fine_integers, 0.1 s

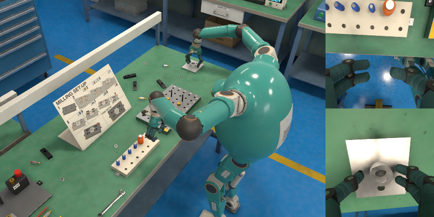R 556 -417 36, 6 0 -100, 100 1 6, 55, tips 0 -37 145, 12 35 146, -12 35 146. L 281 403 160, 0 0 -100, 1 -100 0, 31, tips 0 25 129, 12 -23 131, -12 -23 131. Base. Camera -370 1297 1311, 43 -62 -66, -82 -58 1
55582,-41731,3563,21756,22032,681,5526,0,-3701,14520,1152,3535,14635,-1151,3535,14635,28054,40280,16044,-31396,-96,-9,3095,0,2471,12948,1151,-2343,13064,-1152,-2324,13057,0,0,0

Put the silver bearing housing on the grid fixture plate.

55569,-41749,3567,21757,22026,680,4608,0,-3201,14520,1151,3035,14635,-1152,3035,14635,28049,40277,16033,-31396,-95,-5,3100,0,2508,12959,1151,-2339,13073,-1152,-2338,13054,-7,13,0
